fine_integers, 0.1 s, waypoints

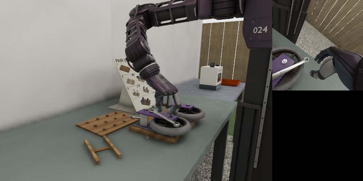R 306 -202 126, -7 -5 -100, -23 97 -3, 30, tips 13 18 104, 20 61 105, 5 61 105, -8 34 55, -18 32 50. Base. Camera 738 164 307, -63 -75 -21, -76 64 1
30578,-20165,12625,3456,-30441,580,3048,1286,1785,10446,1995,6113,10544,535,6072,10520,-797,3367,5534,-1763,3243,5000,0,0,0

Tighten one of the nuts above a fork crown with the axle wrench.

29878,-19766,12190,7186,-29975,542,2983,1276,1872,10443,1993,6159,10542,537,6065,10523,-802,3392,5453,-1792,3290,4950,-68,-14,-3
